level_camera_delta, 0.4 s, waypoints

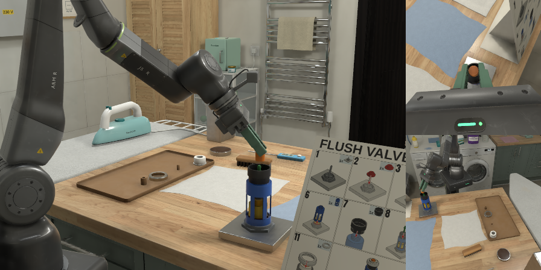R 128 320 1064, 60 79 -6, -10 0 -100, 20. Base. Camera 1395, 0 26 97, 100 1 0

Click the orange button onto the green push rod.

R499501501500500500490 B500500500
